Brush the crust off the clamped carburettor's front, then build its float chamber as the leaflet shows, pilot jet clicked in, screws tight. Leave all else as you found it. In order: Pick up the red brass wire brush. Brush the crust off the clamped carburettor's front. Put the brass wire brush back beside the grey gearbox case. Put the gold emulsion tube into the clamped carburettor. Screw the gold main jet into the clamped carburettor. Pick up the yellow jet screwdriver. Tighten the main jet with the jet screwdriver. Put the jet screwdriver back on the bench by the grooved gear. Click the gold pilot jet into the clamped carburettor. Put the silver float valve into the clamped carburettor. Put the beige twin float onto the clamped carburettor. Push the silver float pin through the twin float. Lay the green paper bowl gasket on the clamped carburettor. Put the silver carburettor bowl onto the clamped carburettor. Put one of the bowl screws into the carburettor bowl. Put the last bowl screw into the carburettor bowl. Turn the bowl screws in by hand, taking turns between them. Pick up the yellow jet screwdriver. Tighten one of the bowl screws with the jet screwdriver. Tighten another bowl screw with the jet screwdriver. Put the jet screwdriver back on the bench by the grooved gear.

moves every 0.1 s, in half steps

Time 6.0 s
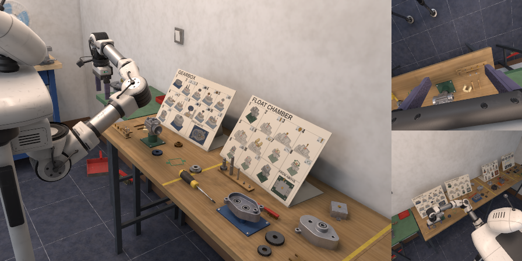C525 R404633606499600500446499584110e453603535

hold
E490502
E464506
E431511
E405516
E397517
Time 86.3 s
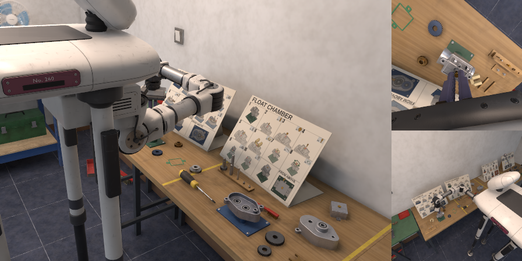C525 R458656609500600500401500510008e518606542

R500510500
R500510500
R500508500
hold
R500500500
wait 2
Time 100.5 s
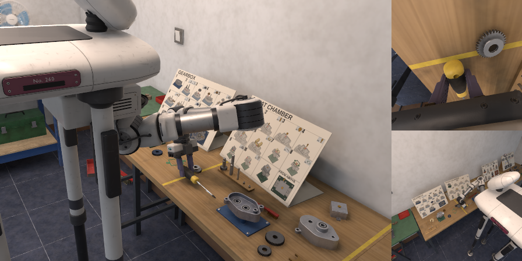C525 R501683531520594473579500561032e543596481

R477416517487480526500
R466418526484470542500e499500504
R459424533483464552500e504522517
R454432536483460557500
R452436538485458562500e503522538
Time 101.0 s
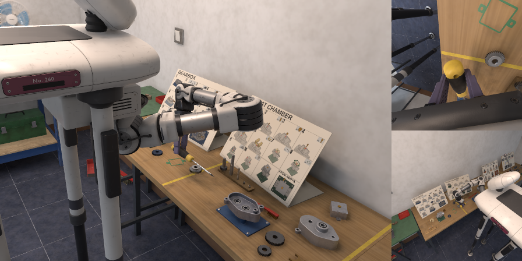C525 R493663538495593464555533577032e543596483

R452440538489458563500e501514541
R452444538492462563500e499520545
R452448538496464564500e497520548
R451452539498464565500e498534550
R454456539502466566500e500558548
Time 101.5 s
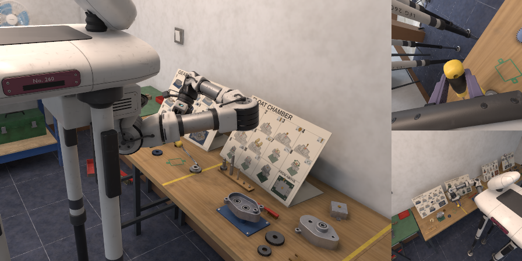C525 R479648548459576450496553585032e542601494

R452460538505470566500e497578551
R455466538509474568500e494582546
R454470539510476569500
R455474540513478569500
R457478539515480570500
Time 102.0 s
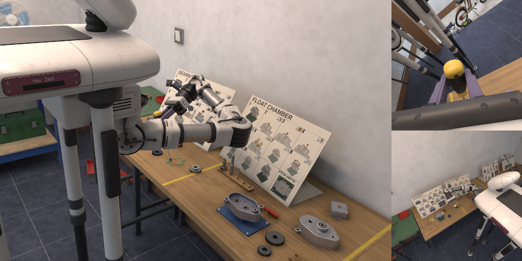C525 R468640558433548444451528583032e540622506

R459488536516484569500
R463498532516488563500
R474520522511492542500
R486536512e485538508
R494530503
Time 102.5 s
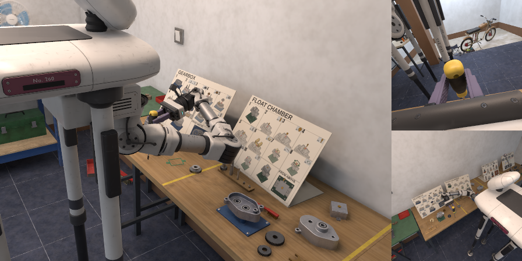C525 R461643564423526441439500579032e533642513

hold
R500502500
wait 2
R500502500500500500509
R500506500
R500512500
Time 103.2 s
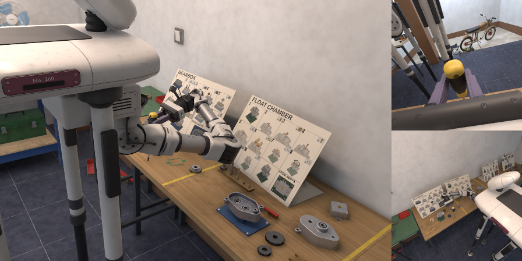C525 R461644564423527442439500579032e533642513

R501512499
R501512499
R500512500
R500500500
R499498501
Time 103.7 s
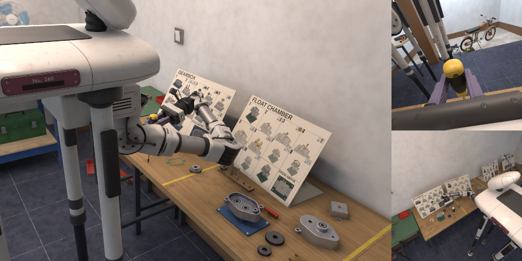C525 R462646564423526441439500579033e533644513

hold
hold
hold
hold
R500500500503500497500
R500504500512500484500
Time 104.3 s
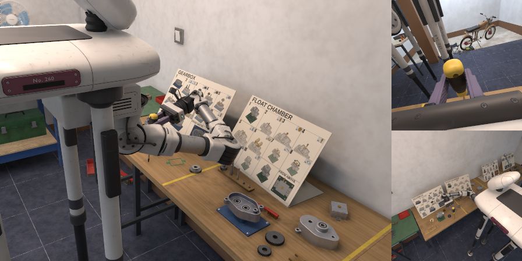C525 R462646564424529442439500579033e533643513

R501506501520500472500
R501508501524500468500
R504510501525500466500
R504512501525500466500
R503510503527500465500
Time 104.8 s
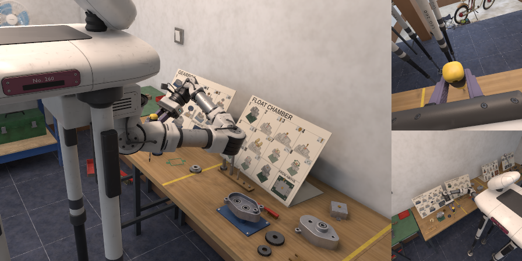C525 R462648564437560451439500579032e536633512

R503508503525500466500
R503506503527500468509
R503506503527500468500
R503506503525500466500
R504504504525500466500
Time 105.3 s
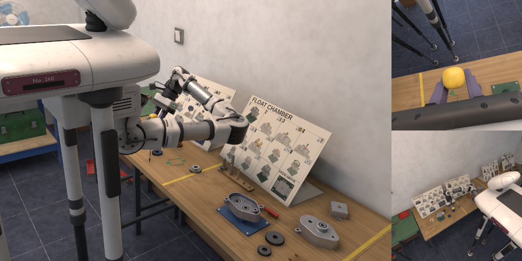C525 R463649565458585468439500579032e538622512

R506504503525500466500
R506504503525500466500
R506504503525500466500
R506504505525500466500
R504504504523500472500
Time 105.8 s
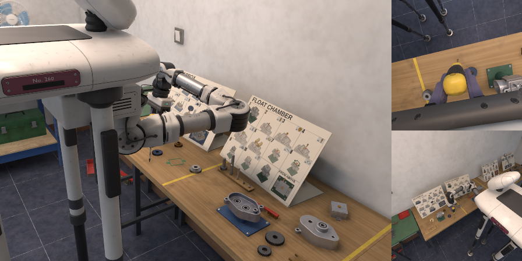C525 R464650566483598486439500580032e538610512

R503502503513500482500
hold
hold
R500500500500500500490
hold
hold
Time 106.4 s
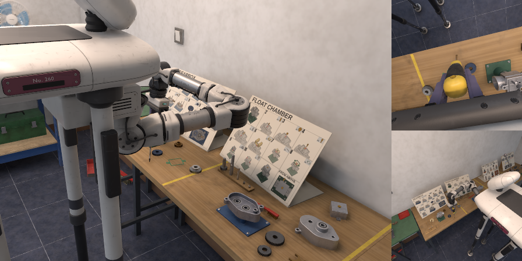C525 R464650566490599493439500580032e538607512

hold
hold
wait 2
R500476500
R497448506500498500500
R494422524501490499500e481438521
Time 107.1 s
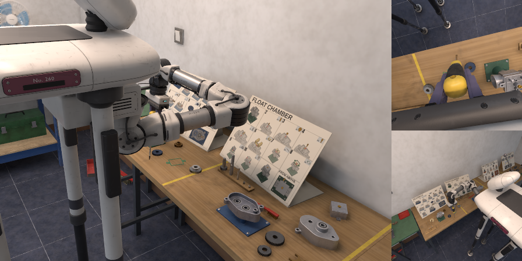C525 R464646567490599493439500579031e537605513

R488410546501478496500e468414536
R486404566504470493500e454418553
R482406576504464493500e447440565
R481414583502460491500
R480420587502458491500
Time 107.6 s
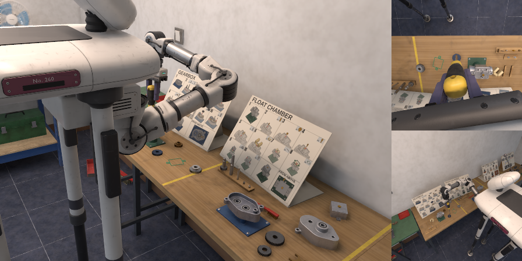C525 R461623582497600493421502561031e526588526

R478430596502456489500
R475444602502452489500
R475468605501450487500
R478490599499452489500
R485518567500468492500e449490535
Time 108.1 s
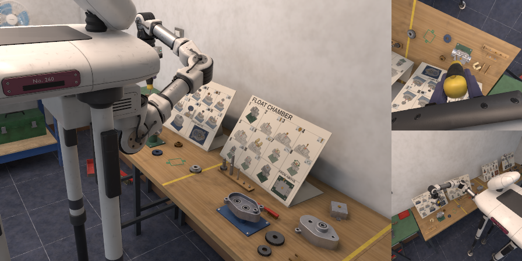C525 R455611607509599494404510524031e505582545

R494536530e485490508
R500530506e504492493
R503514500
hold
hold
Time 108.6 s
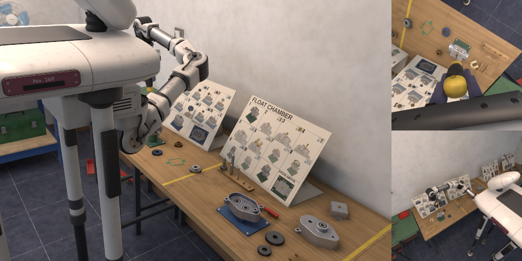C525 R454616611511599495402512519031e503580546

hold
R500502500
R497506503
R497510503500498500500
R499510504
R500510503
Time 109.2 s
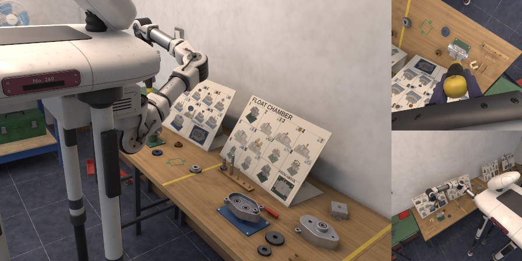C525 R454617611511599495402512518031e503581546

R499508501
R500510500
R500500500
hold
hold
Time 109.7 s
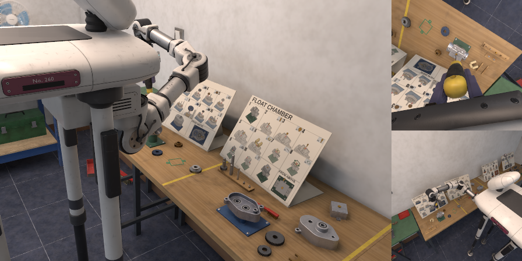C525 R454618612511599495402512518031e503581547

hold
hold
hold
hold
R500500497
R500502494
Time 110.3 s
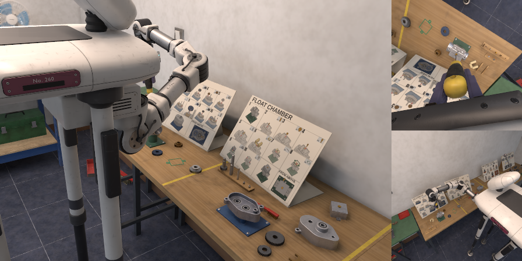C525 R454618611511599496402512518031e504581546

R498502493
R498502493
R498502493
R500502494
hold
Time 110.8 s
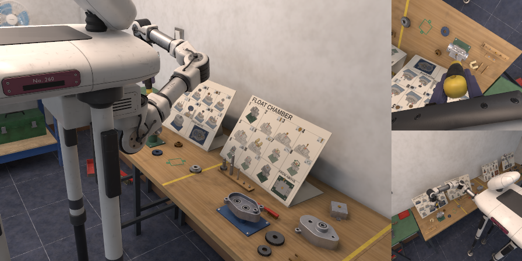C525 R453618610512599497402512518031e504581546

R498502496497494500500
R498502496497482500500
R498502496497470500500
R500502497496466502500
R501502499496478502500
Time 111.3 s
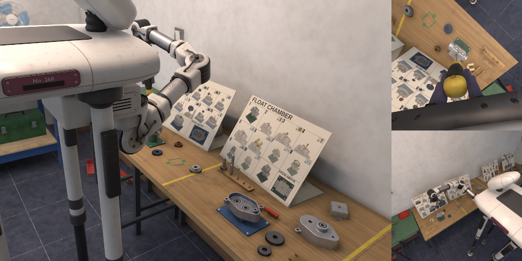C525 R453618610512599499401512501031e505582545

R503500503497504503500
R506500503499524504500
R510500504499534504500
R511500502500536506500
R514500502502536507500
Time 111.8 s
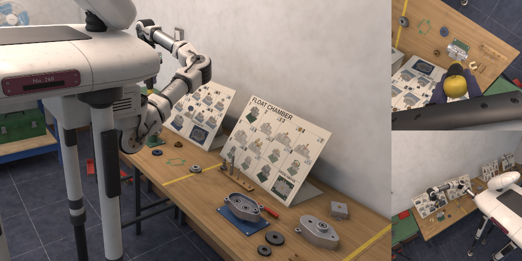C525 R455618611507600496402508520031e506582545

R515500498502534510500
R517502496503532511500
R514502496503524508500
R508502497502514504500
R503502500
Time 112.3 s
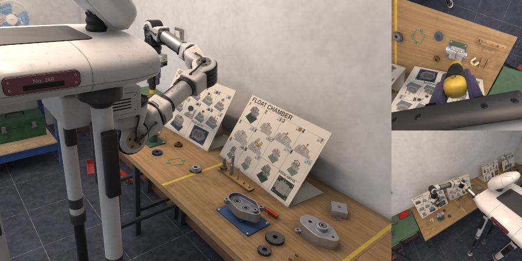C525 R458618610499600498408500540031e511583541

hold
hold
hold
R500504500500506500500
R500504500500512500500
R501506499500516500500
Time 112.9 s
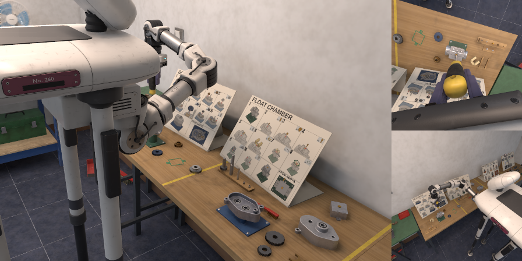C525 R458618610499600498410500544031e511583541

R503506500500516500500
R503508500500518500500
R501508501499518499500
R500508500499518499500
R500508500500518500500
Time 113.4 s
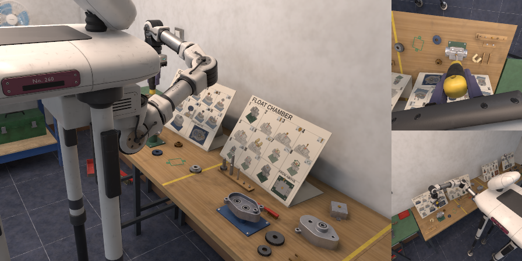C525 R458618610499600498417500555031e511582541

R503508500500518500500
R503508500499518501500
R501508501497518500500
R500506500499518499500
R501506499500516500500
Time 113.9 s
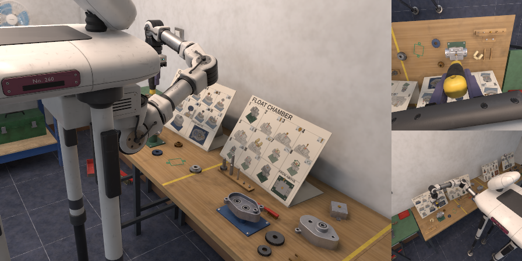C525 R459618610499600498426500567031e511581540

R501508499500516500500
R501506499500518500500
R500508500499518499500
R500508500499518499500
R500506500497518500500
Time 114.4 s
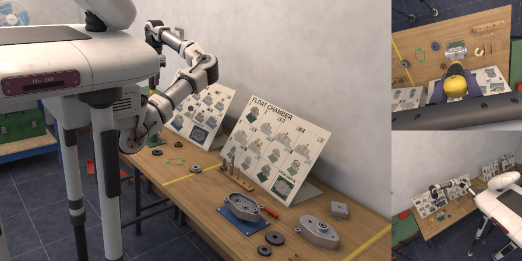C525 R459618610499600499438500579031e512580539

R501508499500526500500
R501508499500536500500
R501508499500540500500
R501508499497542500500
R501506499497542500500
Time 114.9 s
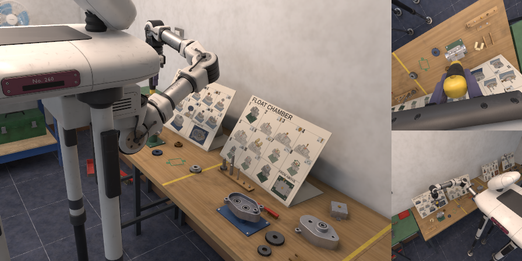C525 R459618609498600500464500593031e512578538

R500508497500542500500
R501508496500542500500
R500508497499544501500
R501506499497544500500
R500508497497542500500
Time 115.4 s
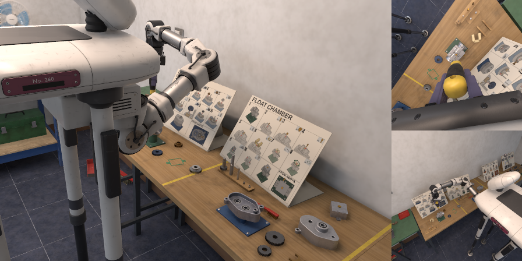C525 R459618609498600500500500600031e512575536

R500508497500542500500
R498508496500542500500
R500508497497542500500
R499508499497542500500
R500508497499542501500
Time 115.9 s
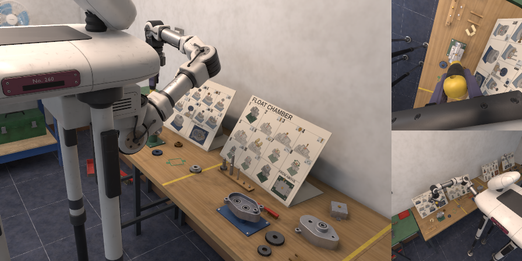C525 R459618608498600501535499594031e512572534

R498508496499542501500
R500508497499542501500
R497508497497542500500
R497508497497542500500
R497508497497542500500
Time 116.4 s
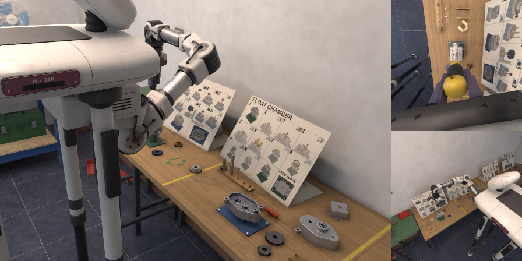C525 R459618608499600502564499577031e511569532

R497506497499544501500
R497508497499544501500
R497508497499542501500
R496508499497542500500
R496508499499542501500
